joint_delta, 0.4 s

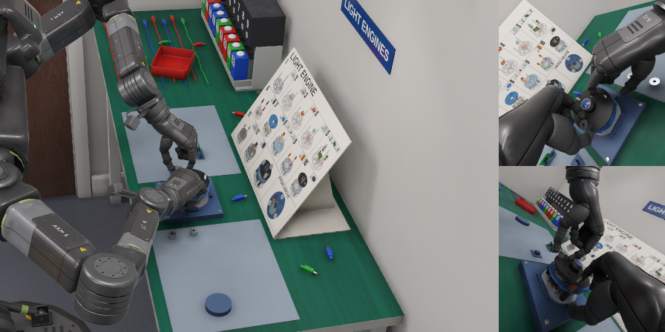R joints 98 61 -105 131 12 -23 73, 466 -73 61, 36 41 -84, 56 63 54, 29, tips 15 16 125, 15 77 126, 6 44 74, -10 40 66, -21 39 59. L joints 124 27 -110 120 67 -59 77, 461 7 84, 1 0 -100, -90 44 -1, 12, tips 15 -28 124, 15 -66 126, 6 -43 73, -10 -40 66, -22 -39 59. Torso joints 178. Base. Camera 163 -1469 1246, 24 76 -60, 97 -25 8

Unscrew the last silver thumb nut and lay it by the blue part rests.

R503497494498505497497497t500501500i501495499m500500499r500500500l500500500 L500500500500501499501488t500491498i501511498m500499499r500500498l500500500
